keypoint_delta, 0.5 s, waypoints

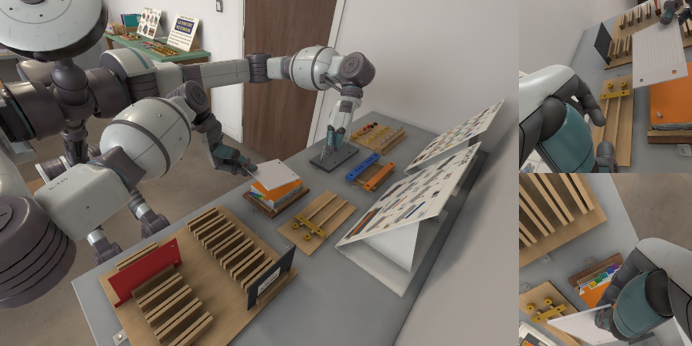R -2 441 579, 92 32 -21, -25 92 29, 0, tips 22 48 153, 27 66 155, 9 55 79. L 255 423 676, 0 100 0, 30 0 95, 12, tips 24 -35 133, 26 -81 135, 8 -54 93. Base. Camera 584, 4 62 79, 100 -6 0

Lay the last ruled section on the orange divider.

R506545537506467497508478494t505520492i502479491m500499501 L499500500499501495502501504t500500500i500499499m500499499 B500500500
